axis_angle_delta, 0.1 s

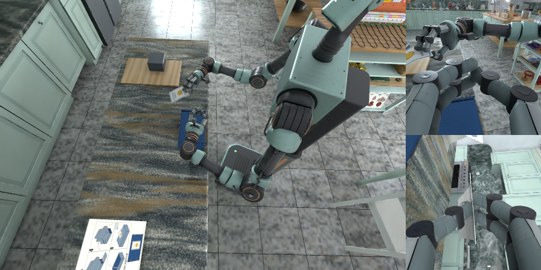R 567 35 1100, 17 98 -4, 4 3 100, 0, tips 0 -8 145, 12 5 146, -12 5 146. L 426 153 1130, 19 -98 -10, -98 -19 -2, 0, tips 0 5 145, 12 -3 146, -12 -3 146. Base. Camera 220 640 1910, 16 -42 -89, -91 -41 3

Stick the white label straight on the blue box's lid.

right position: 0.2 0.0 -0.1; rotation: 0.03 1.00 0.09 0.1; thumb: 0.0 1.3 -0.7; index: 0.0 -1.1 -0.5; middle: 0.0 -1.0 -0.5
left position: 0.2 0.0 -0.1; rotation: 0.36 0.92 0.12 0.1; thumb: 0.0 -0.1 -0.1; index: 0.0 0.1 0.0; middle: 0.0 0.1 0.0
base: -2.2 5.8 -3.5
